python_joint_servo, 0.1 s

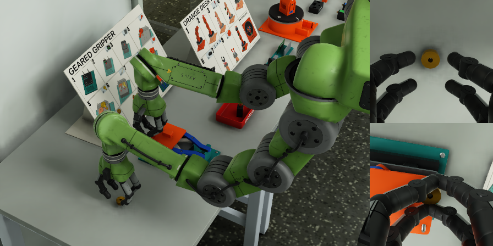R joints -21 40 3 63 131 134 142, 598 3 938, 0 0 -100, 99 17 0, 0, tips 20 2 141, 18 8 148, -18 1 144, -18 -5 147. L joints 3 22 12 73 130 135 126, 571 220 895, 0 0 -100, -100 2 0, 34, tips 18 25 146, 18 -25 146, -18 -25 147, -18 25 146. Torso joints 786. Base. Camera -109 1068 2130, 36 -65 -67, -88 -48 0
right.servo_j([-0.371, 0.695, 0.054, 1.094, 2.278, 2.331, 2.481])
right.gripper.move(0.000)
right.move_thumb(0.020, 0.002, 0.141)
right.move_index(0.018, 0.008, 0.148)
right.move_middle(-0.018, 0.001, 0.144)
right.move_ring(-0.018, -0.005, 0.147)
left.servo_j([0.047, 0.381, 0.202, 1.278, 2.264, 2.360, 2.197])
left.gripper.move(0.034)
left.move_thumb(0.018, 0.025, 0.146)
left.move_index(0.018, -0.025, 0.146)
left.move_middle(-0.018, -0.025, 0.147)
left.move_ring(-0.018, 0.025, 0.146)
torso.move(0.786)
base.move(0.000, 0.000, 0.000)

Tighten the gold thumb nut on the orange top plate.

right.servo_j([-0.371, 0.694, 0.054, 1.094, 2.279, 2.330, 2.483])
right.gripper.move(0.009)
right.move_thumb(0.019, -0.014, 0.147)
right.move_index(0.018, 0.014, 0.146)
right.move_middle(-0.018, 0.014, 0.147)
right.move_ring(-0.018, -0.014, 0.147)
left.move_thumb(0.018, 0.024, 0.146)
left.move_middle(-0.018, -0.024, 0.146)
